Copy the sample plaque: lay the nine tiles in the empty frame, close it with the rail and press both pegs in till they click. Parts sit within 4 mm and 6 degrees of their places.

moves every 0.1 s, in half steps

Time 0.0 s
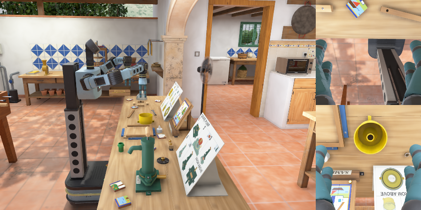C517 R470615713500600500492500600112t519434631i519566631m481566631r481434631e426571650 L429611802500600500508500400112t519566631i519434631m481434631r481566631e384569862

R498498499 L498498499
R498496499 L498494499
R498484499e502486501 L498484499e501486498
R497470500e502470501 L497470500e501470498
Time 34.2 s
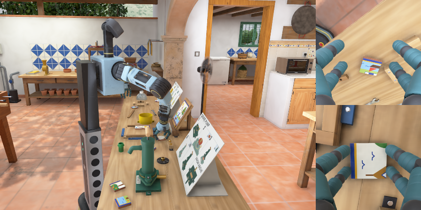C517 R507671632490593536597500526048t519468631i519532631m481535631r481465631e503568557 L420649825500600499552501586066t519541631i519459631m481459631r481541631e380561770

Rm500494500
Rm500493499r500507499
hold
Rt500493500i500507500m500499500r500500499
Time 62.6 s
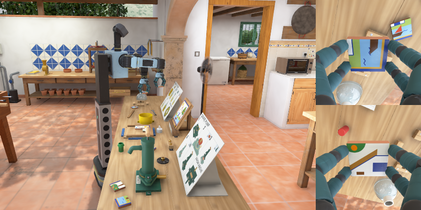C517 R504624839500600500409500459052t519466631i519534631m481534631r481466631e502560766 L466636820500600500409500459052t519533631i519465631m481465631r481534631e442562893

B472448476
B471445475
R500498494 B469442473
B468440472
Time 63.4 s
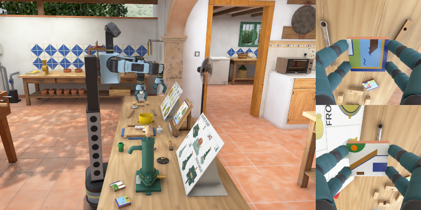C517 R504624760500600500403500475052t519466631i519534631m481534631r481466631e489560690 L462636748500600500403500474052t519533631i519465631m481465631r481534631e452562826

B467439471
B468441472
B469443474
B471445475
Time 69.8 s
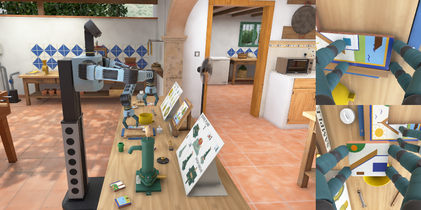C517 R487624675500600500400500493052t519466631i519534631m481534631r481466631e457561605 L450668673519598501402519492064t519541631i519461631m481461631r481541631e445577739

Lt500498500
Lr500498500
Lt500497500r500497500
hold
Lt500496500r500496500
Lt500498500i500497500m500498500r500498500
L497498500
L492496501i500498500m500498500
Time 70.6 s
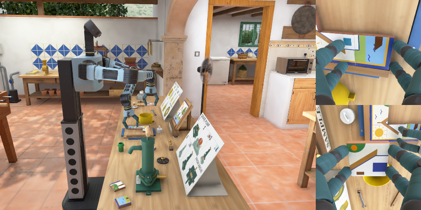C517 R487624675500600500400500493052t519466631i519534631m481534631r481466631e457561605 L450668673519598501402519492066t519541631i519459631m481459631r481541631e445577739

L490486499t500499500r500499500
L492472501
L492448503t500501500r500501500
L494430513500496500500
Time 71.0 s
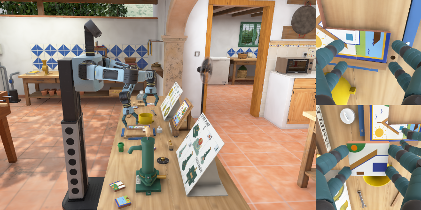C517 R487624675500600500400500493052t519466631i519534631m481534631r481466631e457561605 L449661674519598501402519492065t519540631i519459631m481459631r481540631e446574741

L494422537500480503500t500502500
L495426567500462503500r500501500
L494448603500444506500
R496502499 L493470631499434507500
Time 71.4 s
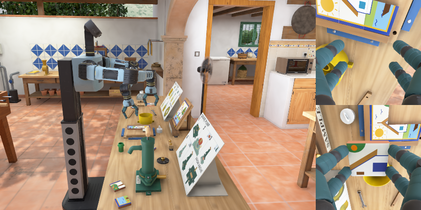C517 R487624675500600500400500493052t519466631i519534631m481534631r481466631e457561605 L449650684517598504405518473067t519542631i519459631m481459631r481541631e445567752

R480514493 L493488649499426507500
R460530482 L492496654499424507500
R438550471 L489500654498424506500
R423564463 L489500654499424504500
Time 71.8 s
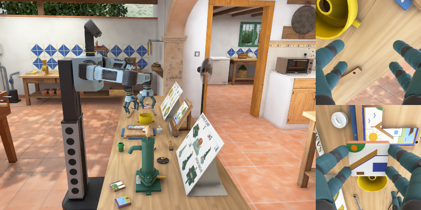C517 R481629672501600500400501493052t519466631i519534631m481534631r481466631e457563600 L447649711510599508426513434067t519542631i519459631m481459631r481541631e431564776

R413576457 L489500654499424504500
R409582456499498502500 L492500654499424504500
R415590458 L491502655496424505500
R425598465 L491502655496424502500
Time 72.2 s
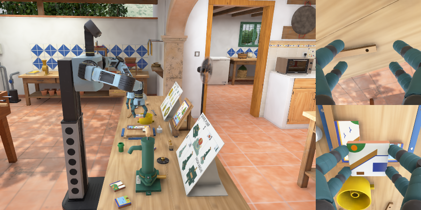C517 R465646664501600500400501493052t519466631i519534631m481534631r481466631e453569592 L445649742503600508469508405067t519542631i519459631m481459631r481541631e408561793

R446598474 L491500655496424502500
R465592483 L491500655496426502500
R482574490 L491500655496426502500
R492556493 L491500655497426500500
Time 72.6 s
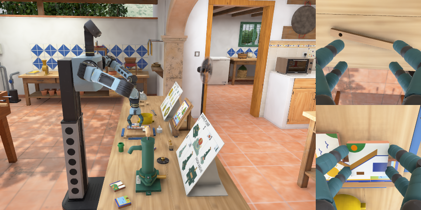C517 R459660661500600499400500493052t519466631i519534631m481534631r481466631e451577591 L443649766499600505509505400067t519542631i519459631m481459631r481541631e385559799

R495530496 L492500654497426500500
L490500653497426497500
R497502497 L492498648497428497500e464500496
L491498640498432496500e479504497
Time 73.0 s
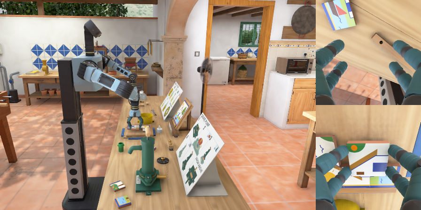C517 R459664661500600499400500493052t519466631i519534631m481534631r481466631e450579591 L442649794498600501552502415067t519542631i519459631m481459631r481541631e375558799

L492498617500442497500e490502499
L493498591500456497500e500500500
L496498554501474498500e501500498
L497498521501488498500
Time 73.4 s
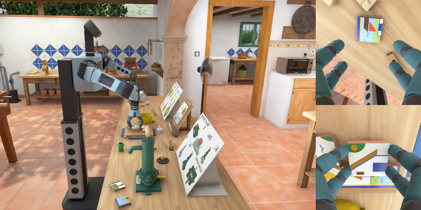C517 R459664661500600499400500493052t519466631i519534631m481534631r481466631e450579591 L440649812500600499575499434067t519542631i519459631m481459631r481541631e374558798

hold
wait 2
L498498499
hold
hold
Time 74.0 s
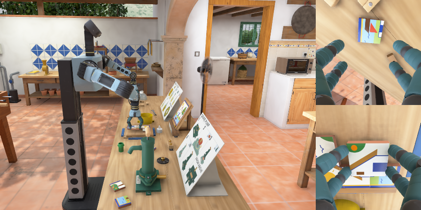C517 R459664661500600499400500493052t519466631i519534631m481534631r481466631e450579591 L440649812500600500576500435067t519542631i519459631m481459631r481541631e374559798

R500498497 L500498497
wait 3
R497500497
R497502495
R497506492502500501500
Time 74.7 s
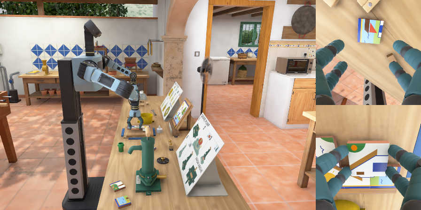C517 R459665661500600499400500493052t519466631i519534631m481534631r481466631e450579591 L441649812500600500576500435067t519542631i519459631m481459631r481541631e374559798

R499510492
R499512492
R500512494
R500512497
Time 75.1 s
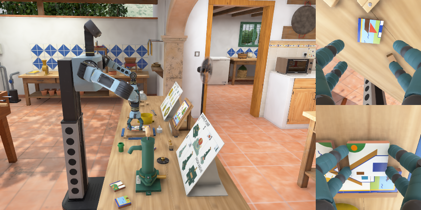C517 R459667660499600500400499493052t519466631i519534631m481534631r481466631e450580590 L441649812500600500576500435067t519542631i519459631m481459631r481541631e374559798

R498512499
R497512500
R498510499
R498510499
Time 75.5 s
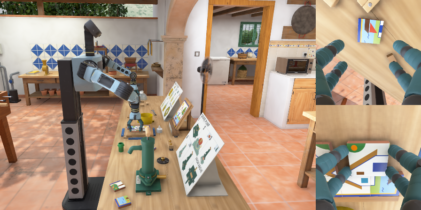C517 R459669660499600500400499493052t519466631i519534631m481534631r481466631e449581591 L441649812500600500576500435067t519542631i519459631m481459631r481541631e374559798

R498508499
hold
hold
Rt500510499m500484497r500516497 L498500499t500498500i500501500m500501500r500499500
Rt500505500i500492499m500492499r500508499 L503518500500504500500
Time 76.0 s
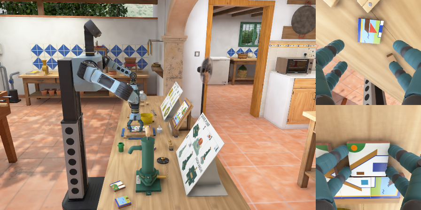C517 R459670660500600500400500493052t519466631i519534631m481534631r481466631e449582591 L441649812500600500576500435067t519542631i519459631m481459631r481541631e374559798

R500500497t500499500i500501500m500501500r500499500 L506542502500508500500
Rt500498500i500503500m500503500r500498500 L507564504502512501500
R501498498500500497500t500496500i500504500m500504500r500496500 L509574505502512501500
R498494499500500487500i500503500m500503500e503492497 L504576501501510498500
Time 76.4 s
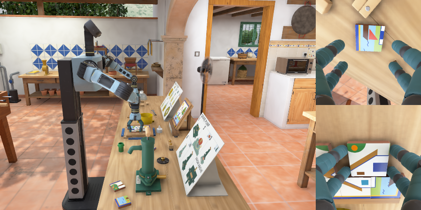C517 R459670660500600500400500493056t519464631i519537631m481537631r481464631e449582591 L442658813499600499572500431065t519540631i519459631m481459631r481541631e382559799

R498488499501500477500 L503572500501506498500
R506486500502500473500 L498558499
R516488503502500473500t500499500 L497544497
R526494504501500480500 L497524497
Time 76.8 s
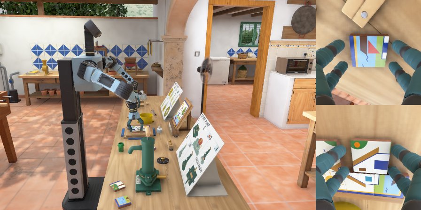C517 R461668660515599501401515493062t519461631i519539631m481539631r481461631e449580590 L443671813499600500570500428065t519540631i519459631m481459631r481541631e391562798

R527496505
R526498504
R520498501
hold
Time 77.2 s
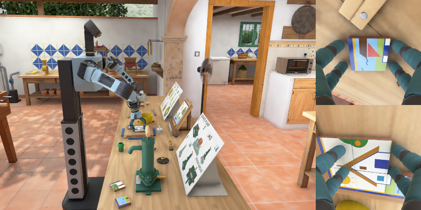C517 R465668661519598501402519493062t519461631i519539631m481539631r481461631e450580592 L443673813499600500570500428064t519540631i519459631m481459631r481541631e391563798

hold
R501500498
Ri500498500
hold
Ri500497500m500497500
hold
Rt500498500i500499500m500499500r500497500 Lt500495500i500505500m500505500r500495500
R494498498 L500500497
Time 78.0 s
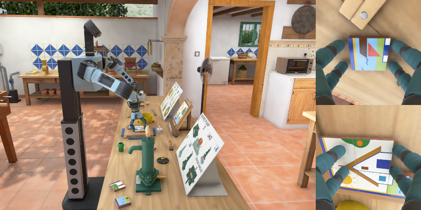C517 R466668661519598501402519493065t519460631i519541631m481541631r481461631e450580592 L443673813500600500570500428063t519539631i519460631m481460631r481540631e391563798

R491496498t500498500 L500502497t500495500i500505500m500505500r500495500
R490486497 Lt500495500i500505500m500505500r500495500
R490472497i500501500m500500501 Lt500499500i500505500m500505500r500495500
R494452495i500501500m500501500 Li500501500m500500501r500499500
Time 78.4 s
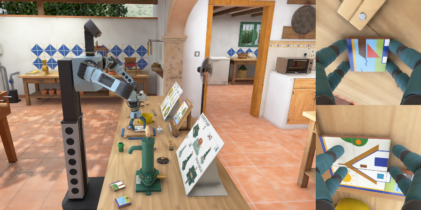C517 R465665661519598501402519493066t519459631i519541631m481541631r481459631e450579591 L443673813500600500570500428055t519535631i519464631m481464631r481535631e392563798

R499436489e506464481 Lt500496499i500506499m500506499r500494499
R509426468500508503500e500452463 L498498499t500491499i500513498m500513498r500487498
R518424439499516507500 Lt500487498i500518497m500519496r500482497
R527442407499524510500 L498490499m500517497
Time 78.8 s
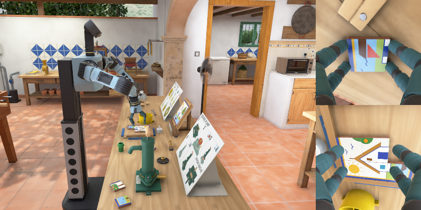C517 R467653656518598501402518497067t519459631i519541631m481542631r481459631e450572584 L443673814500600500570500428053t519534631i519465631m481465631r481534631e392563798

R536466384501526511500 L497478497m500517497
R540486371501528511500 L498454496
R542496368501530511500 L500432494
R541498366501530508500 L498406480498494499500
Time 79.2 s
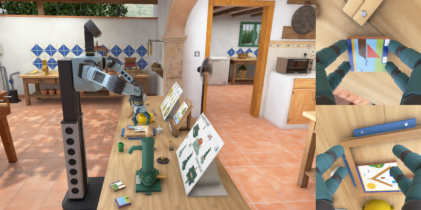C517 R473649638512599499401512511067t519459631i519541631m481542631r481459631e441567569 L443668813500600500570500429052t519534631i519465631m481465631r481534631e387561798

R541500366501530508500e451482447 L497394461498486499500
R541500366501530508500e456482457 L497408424500480500500
R542500368502528510500e463482466 L499436388500478500500
R541500372502528510500e470488474 L499466362499478502500
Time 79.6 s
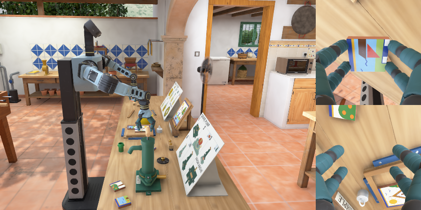C517 R482649611505600499405505532067t519459631i519541631m481542631r481459631e432564560 L443651802501600500577500436052t519534631i519465631m481465631r481534631e375558799

R538498382502526507500e473496479 L500486352499478502500
R531498403502522507500e482496487 L497496350499478502500
R523500425502516504500e488500492 L495498349499478502500
R513500454 L495498349499478502500
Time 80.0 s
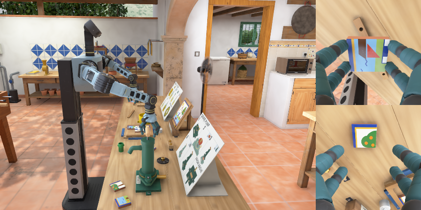C517 R489649593500600500410500545067t519459631i519541631m481542631r481459631e429563556 L444649776500600501585500447052t519534631i519465631m481465631r481534631e379559799

L495500349497476500500
R500498494498502499500 L495500349497476500500
L495500349497478500500
L495498349497478500500
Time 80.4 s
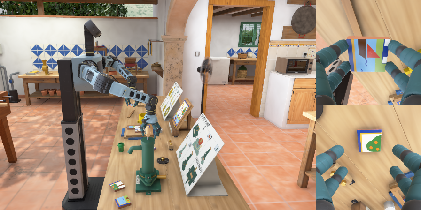C517 R489649590500600500411500546067t519459631i519541631m481542631r481459631e428563556 L444649749500600501592500460052t519534631i519465631m481465631r481534631e395560797

L496498351498478499500e624520451
L496498351498478499500e626524436
L496498351500478500500e626528421
L496498351497478500500e619530404
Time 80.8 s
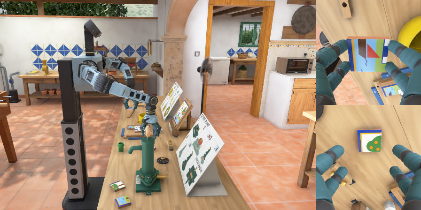C517 R490649590500600500411500546067t519459631i519541631m481542631r481459631e428563556 L444649722500600501596500473052t519534631i519465631m481465631r481534631e418565787

L496498351497476500500
L496498351497476500500
L494498350498478499500
L497498350498478499500
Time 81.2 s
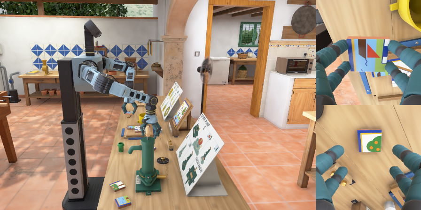C517 R490649590500600500411500546067t519459631i519541631m481542631r481459631e428563556 L444649695499600501599501487052t519534631i519465631m481465631r481534631e436571767

L497500353498478499500
L496508354498476499500e538532364
L496520360498478499500
L497546387497480497500
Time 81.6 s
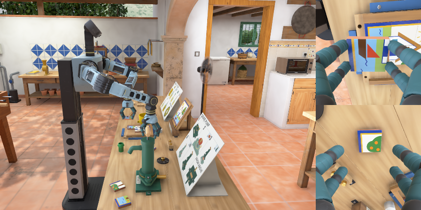C517 R490649590500600500411500546067t519459631i519541631m481542631r481459631e428563556 L444650669499600501600501501052t519534631i519465631m481465631r481534631e445578742

L497568421496486499500
L498572459
L500560484
L501538498
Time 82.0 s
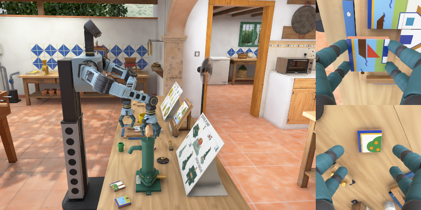C517 R489649590500600500411500546067t519459631i519541631m481542631r481459631e428563556 L444661658499600500600501507052t519534631i519465631m481465631r481534631e443585731

hold
hold
hold
hold
hold
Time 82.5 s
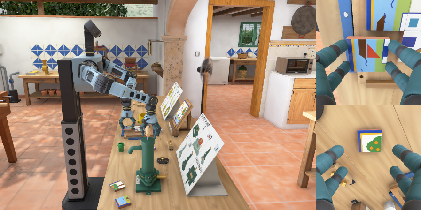C517 R489649590500600500411500546067t519459631i519541631m481542631r481459631e428563556 L444664657500600500600500507052t519534631i519465631m481465631r481534631e442586731

L499498504
R498498506 L498500506
L498500506
hold
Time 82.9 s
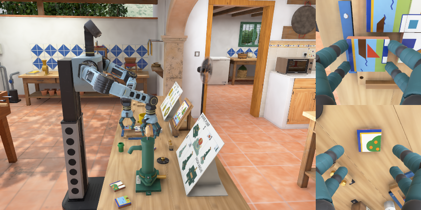C517 R489649591500600500411500546067t519459631i519541631m481542631r481459631e428563556 L444664658500600499600500507052t519534631i519465631m481465631r481534631e442586731

hold
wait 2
L499502502
L500508500501500498500
L500512500
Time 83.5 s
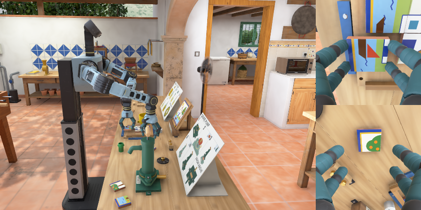C517 R489649591500600500411500546067t519459631i519541631m481542631r481459631e428563556 L445665658500600500600500507052t519534631i519465631m481465631r481534631e442586731

L499512502
L497512503
L497512503
L499512502
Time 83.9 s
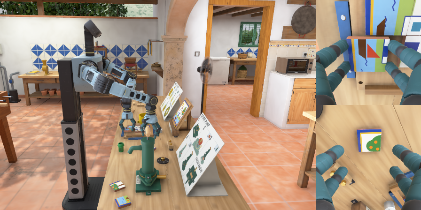C517 R489649591500600500411500546067t519459631i519541631m481542631r481459631e428563556 L445668658500600500600500507052t519534631i519465631m481465631r481534631e442587730

L499512502
L497510500
L497508500
hold
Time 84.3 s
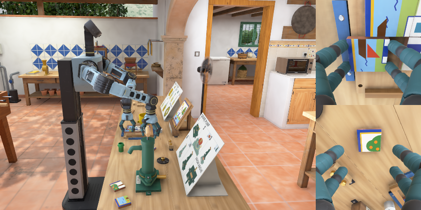C517 R489649591500600500411500546067t519459631i519541631m481542631r481459631e428563556 L445670658500600500600500507052t519534631i519465631m481465631r481534631e441588730

hold
hold
R497520503t500503500i500496500m500496500r500504500 L500500503t500494500i500510499m500510499r500491499
R496544505t500506500i500490500m500490500r500510500 Lt500499500i500501500m500501500r500499500
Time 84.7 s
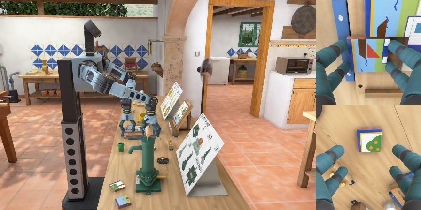C517 R489651591500600500411500546064t519460631i519540631m481540631r481460631e428563556 L445670658500600500600500507053t519534631i519465631m481465631r481534631e441588730

R496566505500498500500t500501500i500499500m500499500r500501500 Lt500502500i500498500m500498500r500502500
R498576506500498500500 Lt500504500i500496500m500496500r500504500
R498578506 L499494502499500489500t500504500r500504500
R497574503 L500488503501500477500i500497500
